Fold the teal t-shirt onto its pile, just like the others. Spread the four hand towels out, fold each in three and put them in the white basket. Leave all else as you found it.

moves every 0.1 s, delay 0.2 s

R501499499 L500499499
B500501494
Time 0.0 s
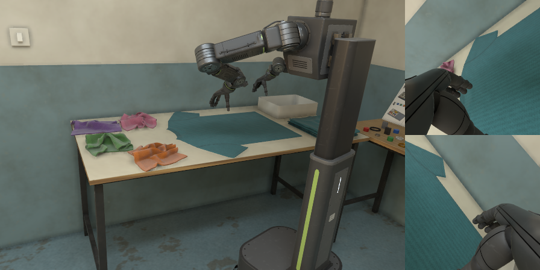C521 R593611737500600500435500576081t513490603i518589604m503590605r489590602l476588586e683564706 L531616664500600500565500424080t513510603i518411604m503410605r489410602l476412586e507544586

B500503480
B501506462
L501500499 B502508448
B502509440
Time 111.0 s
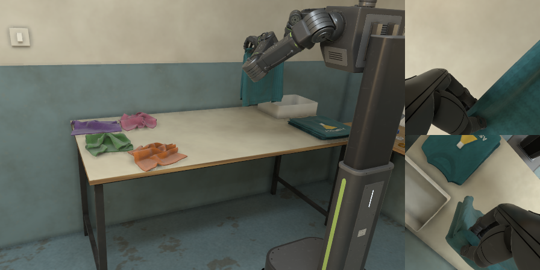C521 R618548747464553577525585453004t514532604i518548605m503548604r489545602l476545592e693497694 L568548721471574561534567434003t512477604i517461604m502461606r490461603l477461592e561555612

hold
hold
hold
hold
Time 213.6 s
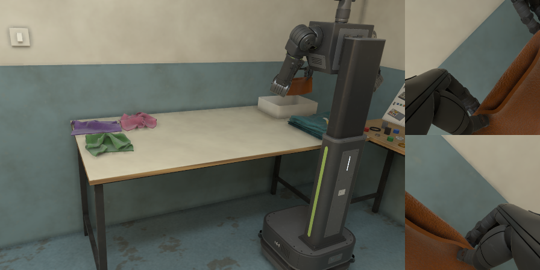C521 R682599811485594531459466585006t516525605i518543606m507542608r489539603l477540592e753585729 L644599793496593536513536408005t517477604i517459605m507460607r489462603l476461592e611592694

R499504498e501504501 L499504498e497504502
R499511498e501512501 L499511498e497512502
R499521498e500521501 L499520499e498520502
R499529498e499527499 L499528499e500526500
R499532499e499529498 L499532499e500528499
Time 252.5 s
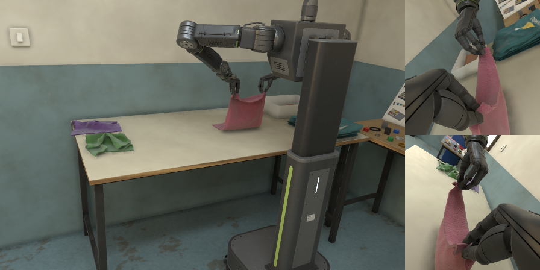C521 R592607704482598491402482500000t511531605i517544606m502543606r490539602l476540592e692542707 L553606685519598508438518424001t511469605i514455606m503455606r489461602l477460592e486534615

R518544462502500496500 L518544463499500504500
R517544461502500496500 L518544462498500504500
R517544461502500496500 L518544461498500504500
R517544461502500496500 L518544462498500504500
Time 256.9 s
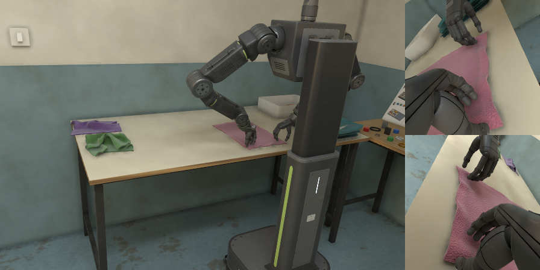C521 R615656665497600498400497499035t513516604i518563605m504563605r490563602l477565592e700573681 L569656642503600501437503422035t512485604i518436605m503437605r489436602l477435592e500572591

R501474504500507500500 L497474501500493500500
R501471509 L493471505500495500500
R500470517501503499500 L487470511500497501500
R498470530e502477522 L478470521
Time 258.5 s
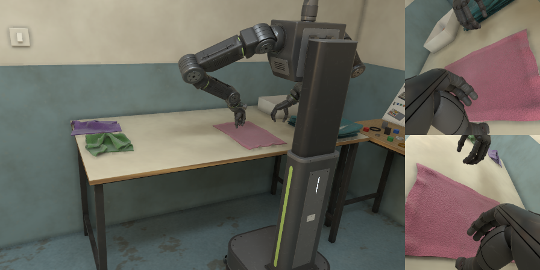C521 R613636684500600500400500508035t513516604i518563605m504563605r490563602l477565592e703559691 L555636656500600500445500417035t512485604i518436605m503437605r489436602l477435592e491557594

R482501531500522500500 L488501533500478500500e507513512
R479502535500524500500 L486501539500476501500
R478502537501525500500 L486502541500475501500
R478502538501524500500 L485502542501476501500
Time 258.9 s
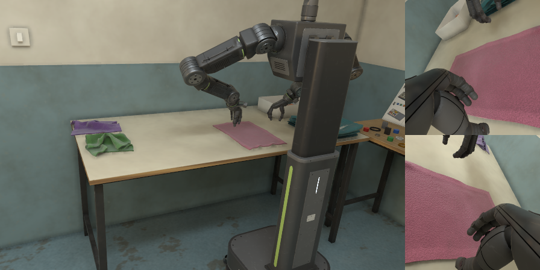C521 R608637693500600500404500529035t513516604i518563605m504563605r490563602l477565592e699564691 L551637666500600499464500407035t512485604i518436605m503437605r489436602l477435592e493561597

R478502538501524500500 L485503541501476500500
R478503538501523500500 L485503541501477500500
R478504538501522500500e471516505 L484504541501478500500
R478504539501521500500 L484504542501479501500
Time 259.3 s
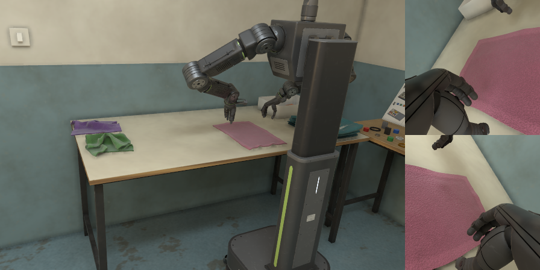C521 R600638706500600500416501554035t513516604i518563605m504563605r490563602l477565592e692571692 L546638679500600500490500401035t512485604i518436605m503437605r489436602l477435592e496567603

R477505539501520501500 L484505542500480501500
R477506540500520501500 L485506543500480500500e516512531
R476508541500519500500 L484509544500481500500
R474513545500519499500 L483513549500481500500
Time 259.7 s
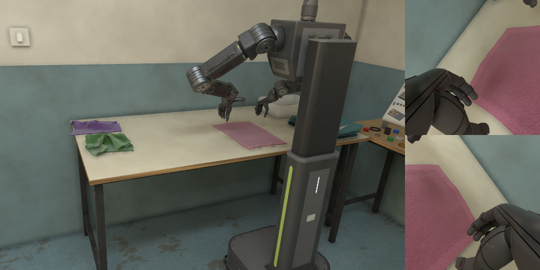C521 R592640719500600500430500572035t513516604i518563605m504563605r490563602l477565592e681575693 L540640693500600499513499401035t512485604i518436605m503437605r489436602l477435592e501571612

R472519547499519499500 L481519551499481500500
R473525546499518499500 L482524550498482500500
R476528541499516499500e444506503 L484527544498484500500
R483527529499511499500 L489527532499489500500
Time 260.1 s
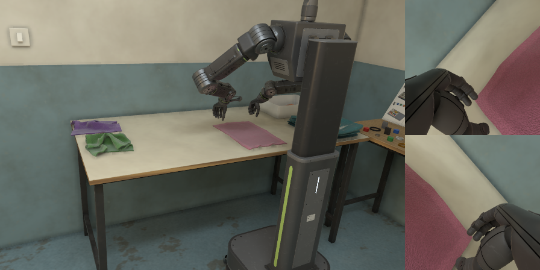C521 R584645734501600498447502585035t513516604i518563605m504563605r490563602l477565592e666580694 L534645709501600498534498406035t512485604i518436605m503437605r489436602l477435592e509575624

R490525517500507499500 L494525519500493501500
R496522507 L498523507
R499519502 L500520501
R500515500 L500515499
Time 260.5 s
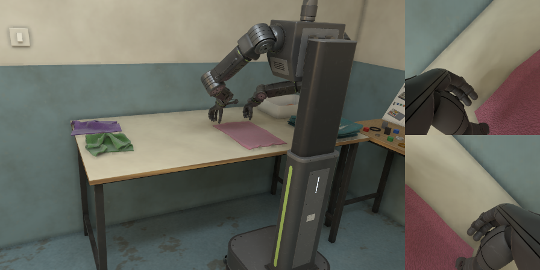C521 R579654741502600496456504590035t513516604i518563605m504563605r490563602l477565592e654581694 L531654718502600497543496410035t512485604i518436605m503437605r489436602l477435592e518578632

R500511500 L500511500500500500500
R500507500 L500507500
R501504499 L500504499
R501502499
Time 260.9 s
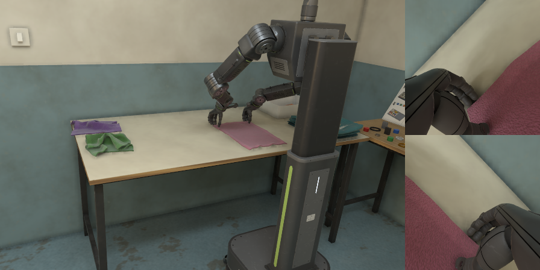C521 R579659742502600497456504590035t513516604i518563605m504563605r490563602l477565592e651582693 L531658718501600497544497410036t512485604i518436605m503437605r489436602l477435592e521580633

Lt501499500
hold
hold
Rt500504500i500495500m500495500r500495500l500495500 Lt500495501i500504501m500505500r500506500l500505500
hold
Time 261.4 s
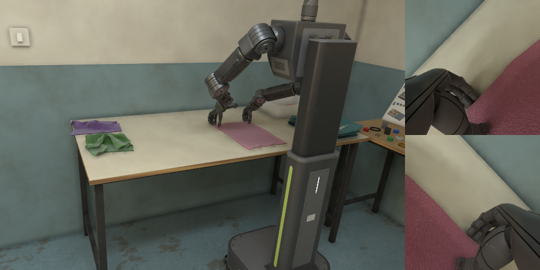C521 R579659742502600497457504590035t513516604i518563605m504563605r490563602l477565592e651582693 L531658718501600497544496410035t512485604i518436605m503437605r489436602l477435592e521580634

Ri500495500m500495500r500495500l500495500 Lt500495500i500504500m500505500r500506500l500505500
Rt500504500i500495500m500495500r500495500l500495500 Lt501493500i500506500m500505500r500506500l500505500
Rt500504500i500495500m500495500r500495500l500495500 Li500506500m500505500r500506500l500505500
Rt500505500i500495500m500495500r500495500l500495500 Lt501493500i500505500m500505500r500506500l500505500
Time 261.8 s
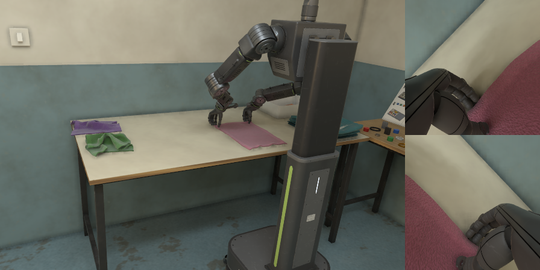C521 R579659741502600497457504590027t513517604i518557605m504557605r490557602l476559592e650582693 L531658718501600497544496410028t512483605i518441605m503443605r489444602l477441592e521579634

Rt500505500i500494500m500495500r500494500l500495500 Lt501497500i500506500m500505500r500506500l500505500
Rt500505500i500494500m500495500r500494500l500495500 Lt501498499i500506500m500505500r500506500l500505500
Rt500506500i500494500m500495500r500494500l501495500 Li500506500m500505500r500506500l500505500
Rt500507500i500494500m500494500r500494500l501495500 Li500507500m500505500r500506500l500505500
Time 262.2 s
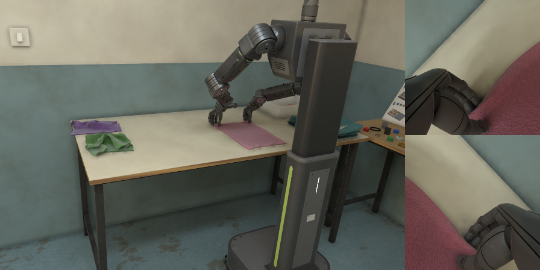C521 R579659741502600497457504590018t513520605i518550606m504550606r490550602l476553592e650582693 L531658718502600497544496410020t512481605i518449606m503449605r489451603l477448592e521579634

Rt500507500i500494500m500494500r500494500l500495500 Li500507500m500505500r500506500l500505500
Rt500508499i500493499m500494499r500494500l500495500 Li500507499m500506500r500506499l500505500
Rt500508499i500493498m500494499r500494500l500495500 Li499507498m500506500r500505499l500505500
Rt501508499m500495499l500495500 Li499506498m500506500l500505500
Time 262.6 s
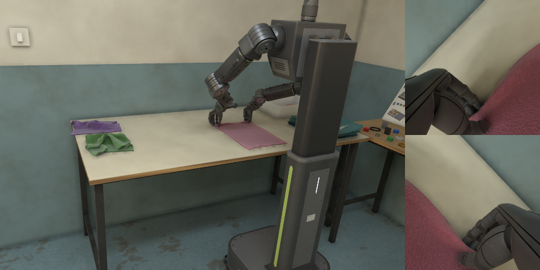C521 R579659741502600497457504590007t512524605i518544606m504543606r489543603l477546592e650582693 L531658718501600497544496410013t512482604i518456606m503456606r489459603l476454592e521579634

Rt501508498m500499499l500495500 Lt501492499i499502499m500501499l501505500
Rt502517495i499493497m500497498 Lt501483497i499505498m501502498
Rt503524491i498489495m500494496r500499499 Lt502476494i499509496m501504497
Rt503525491i498488495 Lt502477493i499510496
